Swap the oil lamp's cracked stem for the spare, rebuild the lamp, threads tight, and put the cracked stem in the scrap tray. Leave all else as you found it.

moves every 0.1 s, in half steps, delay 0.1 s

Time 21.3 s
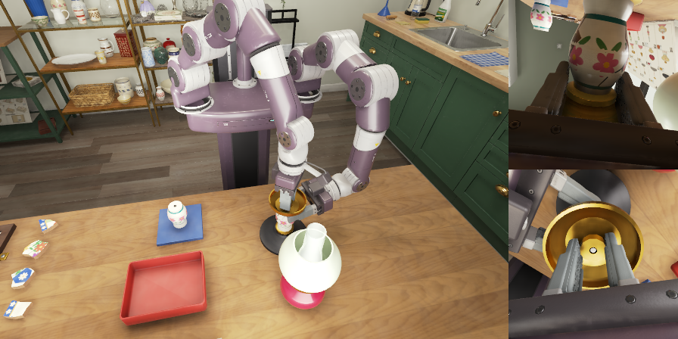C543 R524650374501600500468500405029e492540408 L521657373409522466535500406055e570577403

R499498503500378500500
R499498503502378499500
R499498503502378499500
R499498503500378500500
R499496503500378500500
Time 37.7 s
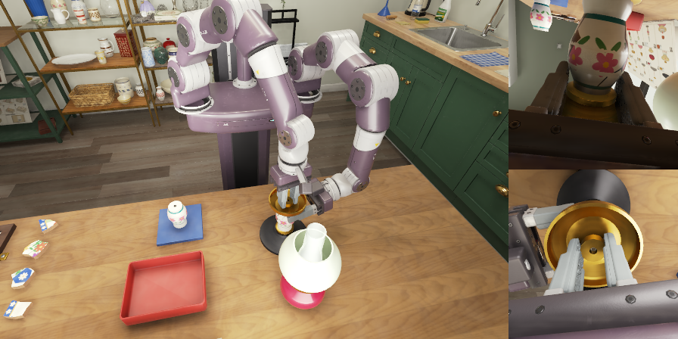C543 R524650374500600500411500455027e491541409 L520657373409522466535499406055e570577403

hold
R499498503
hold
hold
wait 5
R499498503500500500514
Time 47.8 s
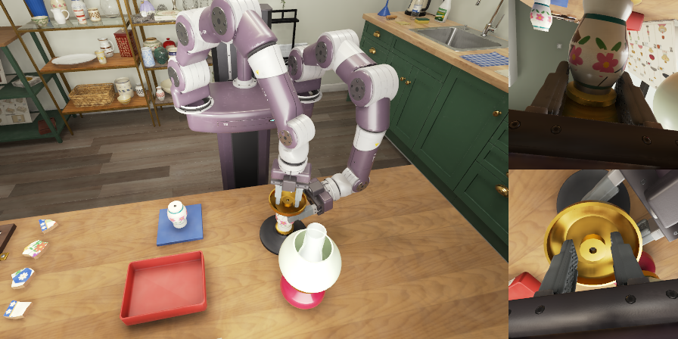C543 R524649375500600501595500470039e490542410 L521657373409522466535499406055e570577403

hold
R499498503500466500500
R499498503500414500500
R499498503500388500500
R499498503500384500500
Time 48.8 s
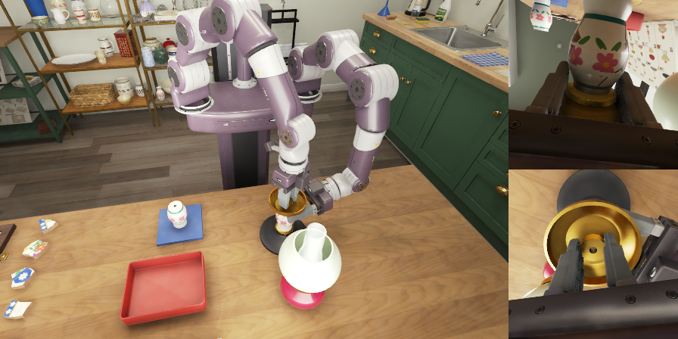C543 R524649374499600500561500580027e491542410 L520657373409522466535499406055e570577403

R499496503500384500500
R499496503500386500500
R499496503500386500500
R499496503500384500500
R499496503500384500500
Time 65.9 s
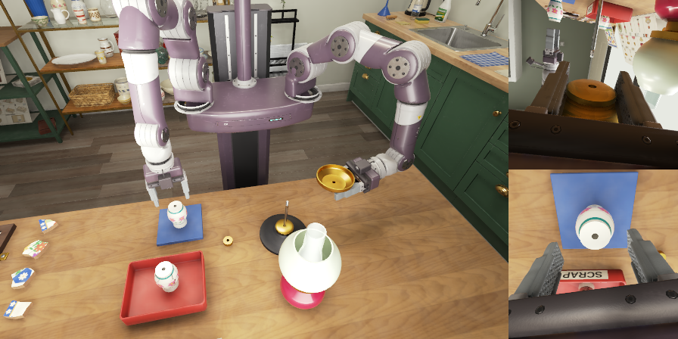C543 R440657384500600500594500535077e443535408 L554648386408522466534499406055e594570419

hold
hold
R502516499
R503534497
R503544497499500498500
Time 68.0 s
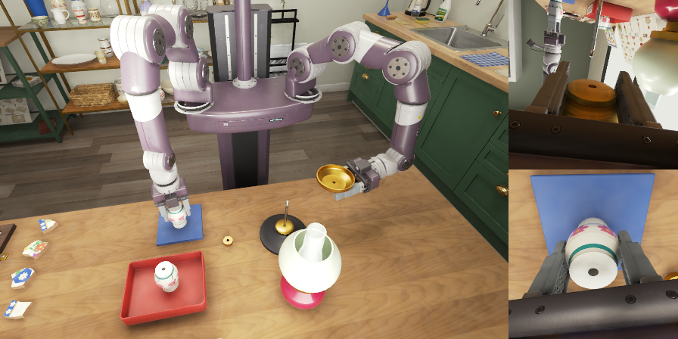C543 R440676383501600501594499535057e441550397 L554648386408522466534499406055e594570419

R501464502
R503446501
R509438501
R529436497
R558440494
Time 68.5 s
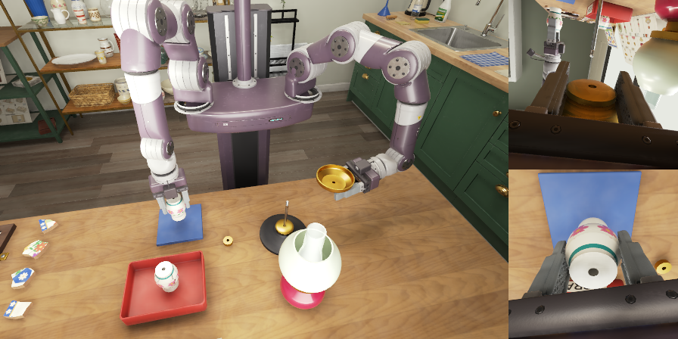C543 R442665383501600500594499535057e443542402 L554648386408522466534499406055e594570419

R581444493
R596446491
R601446489
R601444489499500498500
R599446490
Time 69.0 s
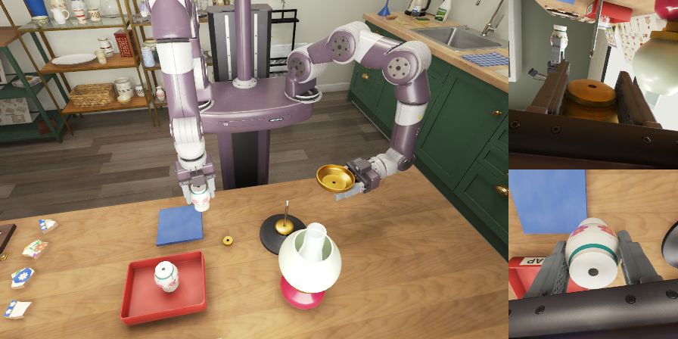C543 R465650381500600500594500535057e457531410 L554648385408522466534499406055e594570419

R601446489
R601446489
R601446489
R599450490
R595460489
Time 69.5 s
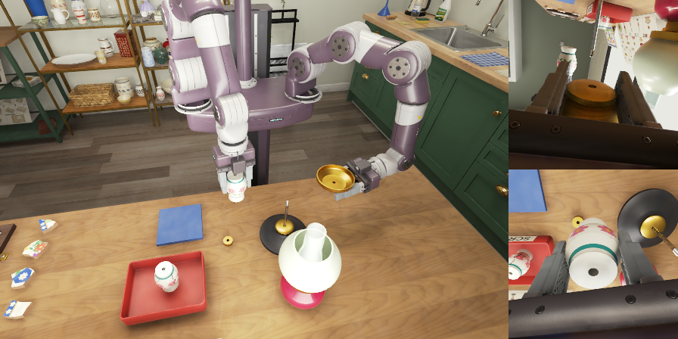C543 R491637378500600500594500535057e468527417 L554648386408522466534499406055e594570419

R589470490499500498500
R583480492
R579488492
R577494493
R569500494
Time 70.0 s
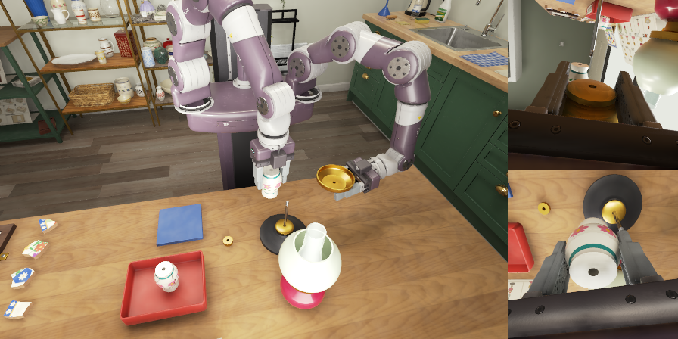C543 R514631375500600500594500535057e479529417 L554648386408522466534499406055e594570419

R554506495
R535514496
R514522498
R503520501
hold
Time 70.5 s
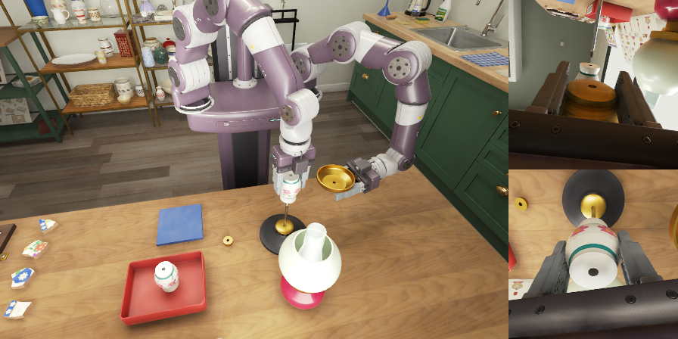C543 R524635374500600500594500535057e486534414 L554648386408522466534499406055e594570419

hold
hold
R499500503
R497502503
R497506503
R497506503
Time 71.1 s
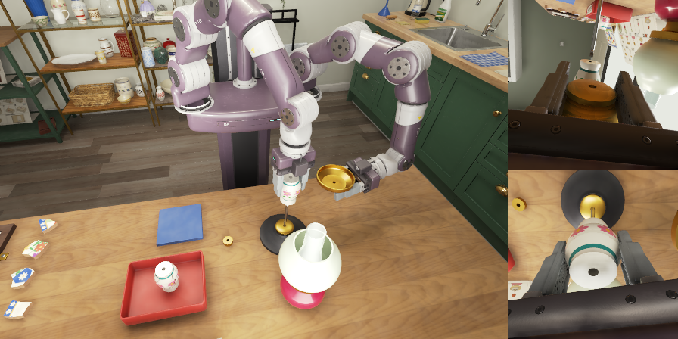C543 R524637374500600500594500535057e487535414 L554648386408522466534499406055e594570419

R497508503
R497508503
R496510502
R498508501
R498508501
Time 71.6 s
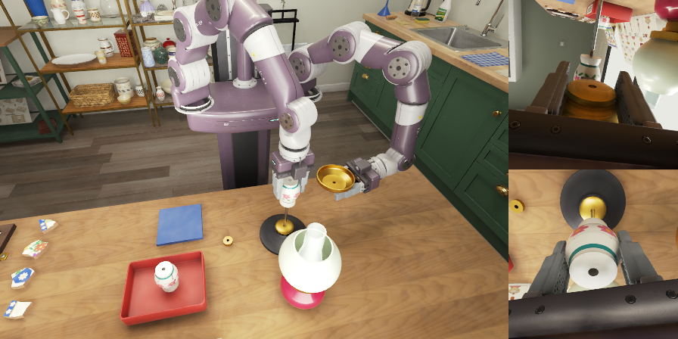C543 R524640375500600500594500535057e488537413 L554648386408522466534499406055e594570419

R499508503
R497508503
R497508503
R496508502
R498508501
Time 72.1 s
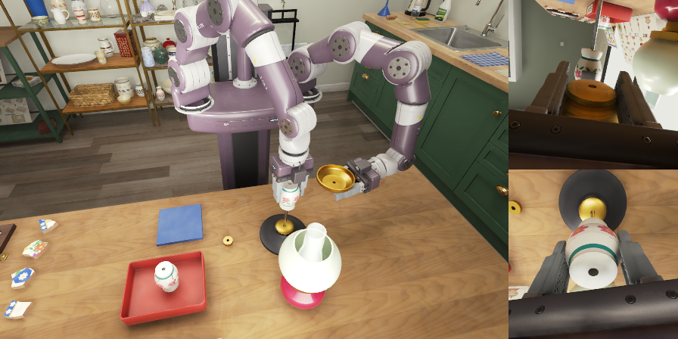C543 R524643375500600500594500535057e488538412 L554648386408522466534499406055e594570419

R498504501
R497500503
hold
hold
hold
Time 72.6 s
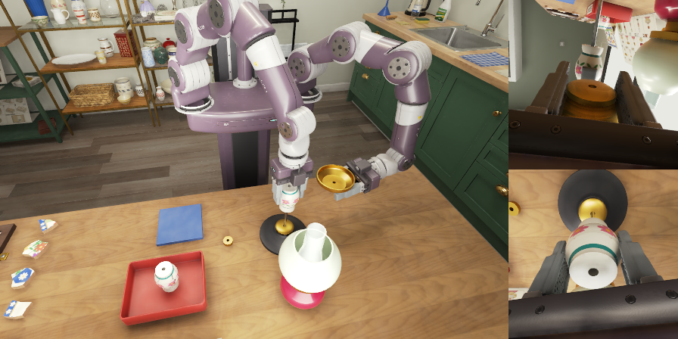C543 R524645375501600500594499535057e489539411 L554648386408522466534499406055e594570419

R498518501
R498540501
R496552502
R496552502
R499554503
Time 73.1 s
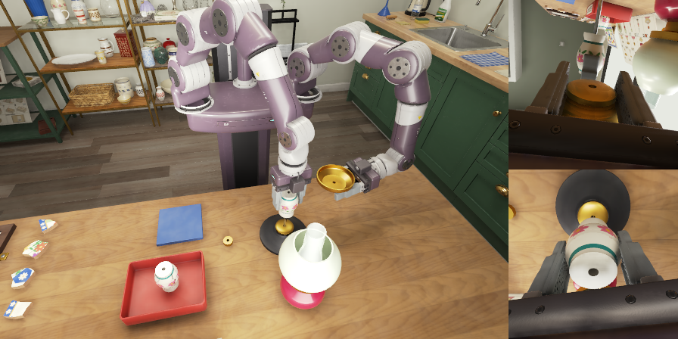C543 R524652375500600500594500535057e491544409 L554648386408522466534499406055e594570419

R497552503
R497540503
R498526501
R499518503
R497516503
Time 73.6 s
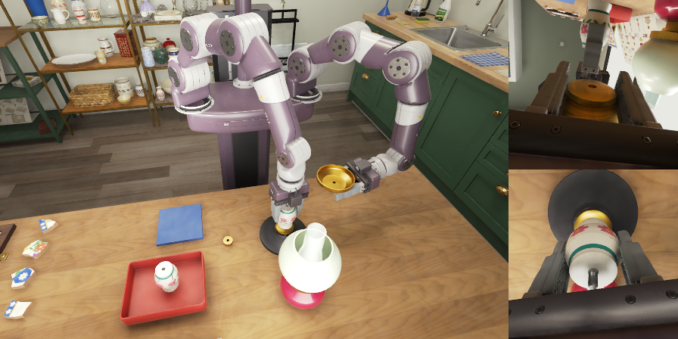C543 R524665374500600500594500535057e494552406 L554648386408522466534499406055e594570419

hold
hold
R498498501
hold
R498496501
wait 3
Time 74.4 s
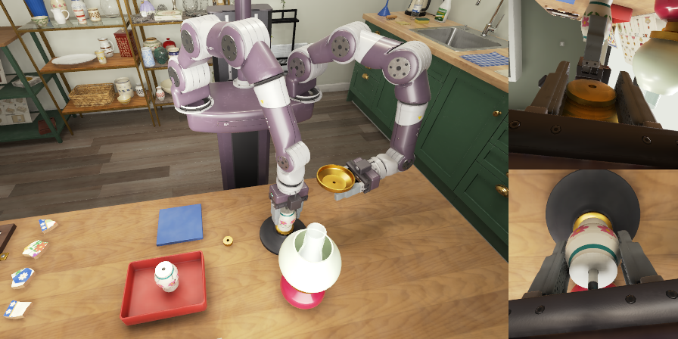C543 R524667374500600500594500535057e495554405 L554648386408522466534500406055e594570419

R497498503500500500520
hold
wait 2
R498498501
R498480501
R498456501
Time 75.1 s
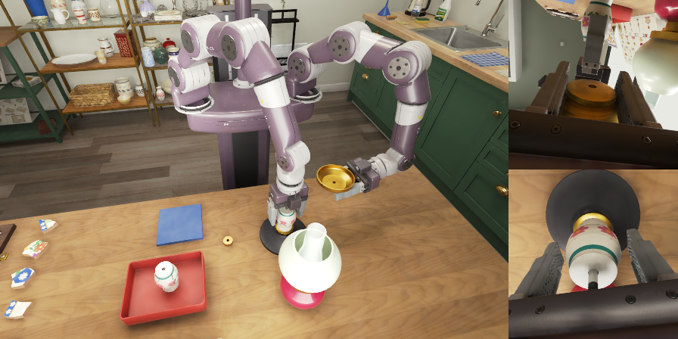C543 R524667375500600500594500535077e495554405 L554648386408522466534499406055e594570419

R497436503
R497426503
R496422502 L493496499
R491424499500498500496 L486498497
R470442495500486500500 L476498495
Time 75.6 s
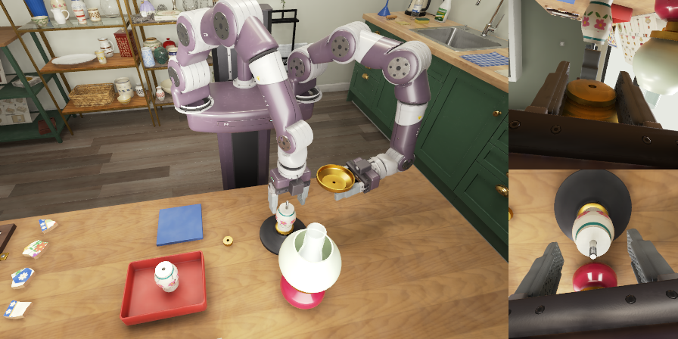C543 R524651375501600500594499535077e491543409 L554648385408522466534499406055e594570419

R442464491501470502495 L470496490
R419484487501458502500 L466496490
R405494485500452500495 L466496490
R396498484500448500500 L466496490
R396500484500446500495 L466496490
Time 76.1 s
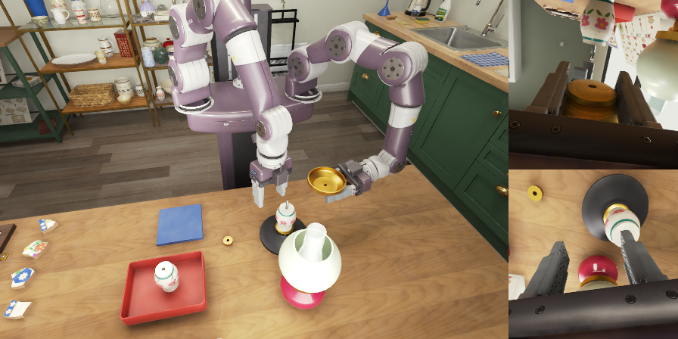C543 R509643372501600500580499560063e480535411 L547648383408522466534500406055e590569415

R401506484501446502500 L466498490
R410514485499446503496 L468498489
R426528489499448503500 L468498489
R447546491498448501500 L466496490
R467566498500448500500 L466496490
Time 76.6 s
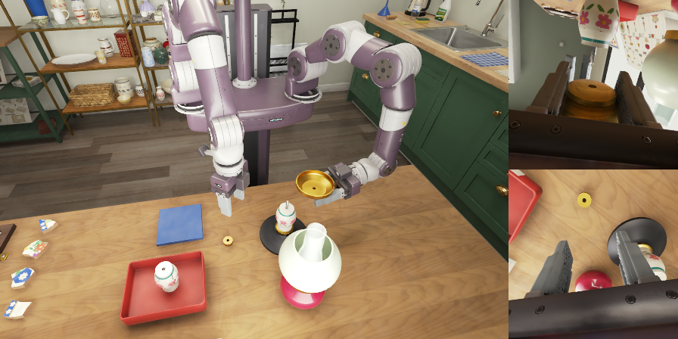C543 R485646367501600500543499590054e468534407 L538648379408522466534499406055e584569412

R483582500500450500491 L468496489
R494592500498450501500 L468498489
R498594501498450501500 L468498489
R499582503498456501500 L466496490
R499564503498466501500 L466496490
